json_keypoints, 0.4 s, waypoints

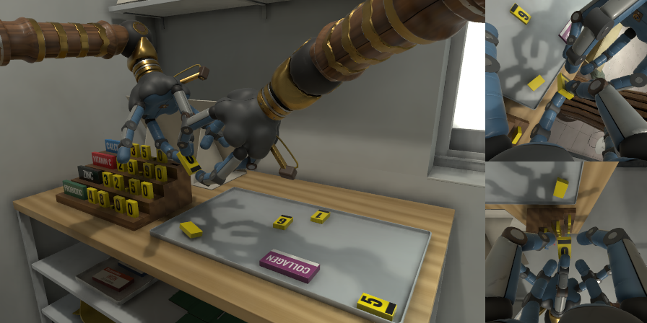R 549 -106 197, 21 77 -60, -57 60 57, 57, tips 0 -38 179, 39 0 179, 0 38 179, -38 0 178. L 569 -48 201, -28 -53 -80, -24 -77 59, 7, tips 0 13 179, 133 0 168, 0 -14 179, -133 0 168. Base. Camera -33 -386 377, 91 32 -28, 32 -95 -2
{"right": {"points": [524.2, -198.4, 269.2, 571.5, -129.1, 175.1, 527.5, -82.9, 218.8], "thumb": [0.0, -38.4, 178.5], "index": [38.7, -0.2, 178.6], "middle": [0.0, 38.5, 178.6], "ring": [-38.1, 0.0, 178.4]}, "left": {"points": [602.7, 15.6, 296.5, 565.4, -58.3, 208.6, 571.9, -37.3, 192.4], "thumb": [0.0, 13.3, 178.6], "index": [133.0, 0.0, 167.7], "middle": [0.2, -13.6, 179.1], "ring": [-132.5, 0.1, 167.5]}, "base": [0.0, 0.0, 0.000]}

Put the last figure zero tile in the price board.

{"right": {"points": [518.8, -218.9, 285.4, 571.6, -155.4, 185.7, 516.2, -97.4, 240.7], "thumb": [0.0, -50.6, 178.6], "index": [50.7, -0.2, 178.7], "middle": [-0.1, 50.7, 178.8], "ring": [-50.4, 0.1, 178.5]}, "left": {"points": [618.2, 49.7, 325.8, 598.6, -8.3, 222.0, 611.5, 4.9, 214.2], "thumb": [0.0, 7.3, 175.4], "index": [119.5, 0.0, 175.6], "middle": [0.2, -3.9, 174.1], "ring": [-119.6, 0.1, 174.7]}, "base": [-0.1, 0.0, 0.000]}
